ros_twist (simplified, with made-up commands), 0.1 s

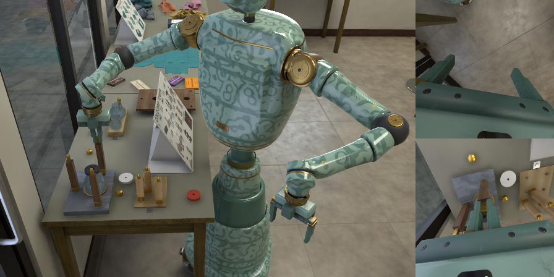R 476 -331 202, 0 0 -100, -72 69 0, 9. L 331 421 174, 0 0 -100, 0 100 0, 110. Base. Camera 1098 742 1051, -62 -53 -58, -66 75 3

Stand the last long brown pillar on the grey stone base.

right_twist: {linear: {x: -0.012, y: -0.015, z: -0.020}, angular: {x: 0.00, y: 0.00, z: 0.00}}
right_gripper: {position: 0.000}
left_twist: {linear: {x: 0.000, y: 0.000, z: 0.000}, angular: {x: 0.00, y: 0.00, z: 0.00}}
left_gripper: {position: 0.110}
cmd_vel: {linear: {x: 0.000, y: 0.000}, angular: {z: 0.00}}
